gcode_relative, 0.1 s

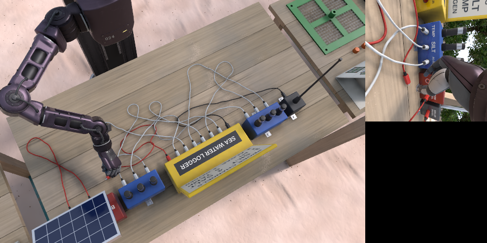R 549 -272 61, 28 -55 -79, 89 45 0, 15, tips 13 20 105, 13 59 105, 5 37 62, -8 34 55, -18 33 50. Base. Camera 810 -175 1231, -24 20 -95, 50 86 6

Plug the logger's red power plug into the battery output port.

G91 G1 X-0.2 Y0.0 Z-2.6 A0.0 B0.0 C0.0 S15.0
M100 (thumb) -0.1 1.3 -0.3
